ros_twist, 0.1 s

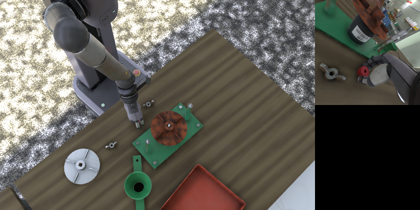R 448 -195 14, 0 0 -100, 85 -53 0, 27, tips 13 19 105, 21 59 105, 4 58 106, -9 36 46. Base. Camera 766 -439 1139, -25 28 -93, 74 67 0

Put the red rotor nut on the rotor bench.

twist: {linear: {x: 0.000, y: 0.000, z: 0.000}, angular: {x: 0.00, y: 0.00, z: 0.00}}
gripper: {position: 0.029}
thumb: {thumb_x: 0.000, thumb_y: 0.000, thumb_z: 0.000}
index: {index_x: 0.000, index_y: 0.000, index_z: 0.000}
middle: {middle_x: 0.000, middle_y: 0.000, middle_z: 0.000}
ring: {ring_x: 0.000, ring_y: -0.005, ring_z: 0.026}
cmd_vel: {linear: {x: 0.000, y: 0.000}, angular: {z: 0.00}}
